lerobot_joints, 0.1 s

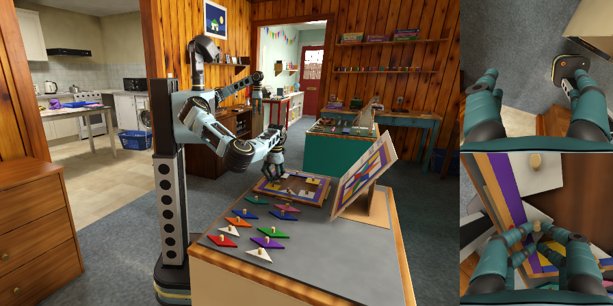R joints 56 44 -68 114 68 -96 101, 409 -137 40, -2 3 -100, 80 -60 -4, 8, tips 19 -11 131, 19 13 130, -19 6 128, -19 -7 128. L joints -37 86 63 110 97 -115 109, 355 450 260, 0 0 -100, 0 -100 0, 112, tips 19 66 131, 19 -66 131, -19 -66 131, -19 66 131. Torso joints 642. Base. Camera 274 -1193 504, -6 95 -31, 100 6 0
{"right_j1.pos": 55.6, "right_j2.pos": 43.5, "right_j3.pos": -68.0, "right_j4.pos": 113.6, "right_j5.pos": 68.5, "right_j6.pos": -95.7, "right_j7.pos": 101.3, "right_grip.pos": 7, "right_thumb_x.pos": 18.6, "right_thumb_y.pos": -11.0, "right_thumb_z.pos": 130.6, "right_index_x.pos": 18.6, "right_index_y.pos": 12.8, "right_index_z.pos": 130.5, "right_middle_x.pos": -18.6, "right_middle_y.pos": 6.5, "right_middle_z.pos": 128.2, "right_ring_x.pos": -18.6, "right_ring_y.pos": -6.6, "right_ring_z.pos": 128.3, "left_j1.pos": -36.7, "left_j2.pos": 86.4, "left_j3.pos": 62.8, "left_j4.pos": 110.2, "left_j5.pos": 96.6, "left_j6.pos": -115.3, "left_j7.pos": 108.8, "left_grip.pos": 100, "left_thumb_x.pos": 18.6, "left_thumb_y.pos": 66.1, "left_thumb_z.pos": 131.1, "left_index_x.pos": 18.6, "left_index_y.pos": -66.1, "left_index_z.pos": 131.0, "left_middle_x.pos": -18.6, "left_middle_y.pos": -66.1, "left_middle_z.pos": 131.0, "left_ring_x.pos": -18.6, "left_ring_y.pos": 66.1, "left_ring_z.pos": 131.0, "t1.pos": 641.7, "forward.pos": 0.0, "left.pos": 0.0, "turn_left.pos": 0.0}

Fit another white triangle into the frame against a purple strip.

{"right_j1.pos": 55.6, "right_j2.pos": 43.5, "right_j3.pos": -68.0, "right_j4.pos": 113.5, "right_j5.pos": 68.5, "right_j6.pos": -95.7, "right_j7.pos": 101.3, "right_grip.pos": 10, "right_thumb_x.pos": 18.6, "right_thumb_y.pos": -13.9, "right_thumb_z.pos": 130.6, "right_index_x.pos": 18.6, "right_index_y.pos": 15.8, "right_index_z.pos": 130.5, "right_middle_x.pos": -18.6, "right_middle_y.pos": 9.5, "right_middle_z.pos": 128.2, "right_ring_x.pos": -18.6, "right_ring_y.pos": -9.5, "right_ring_z.pos": 128.3, "left_j1.pos": -36.7, "left_j2.pos": 86.4, "left_j3.pos": 62.8, "left_j4.pos": 110.2, "left_j5.pos": 96.6, "left_j6.pos": -115.3, "left_j7.pos": 108.8, "left_grip.pos": 100, "left_thumb_x.pos": 18.6, "left_thumb_y.pos": 66.1, "left_thumb_z.pos": 131.1, "left_index_x.pos": 18.6, "left_index_y.pos": -66.1, "left_index_z.pos": 131.0, "left_middle_x.pos": -18.6, "left_middle_y.pos": -66.1, "left_middle_z.pos": 131.0, "left_ring_x.pos": -18.6, "left_ring_y.pos": 66.1, "left_ring_z.pos": 131.0, "t1.pos": 641.7, "forward.pos": 0.1, "left.pos": 0.0, "turn_left.pos": 0.0}
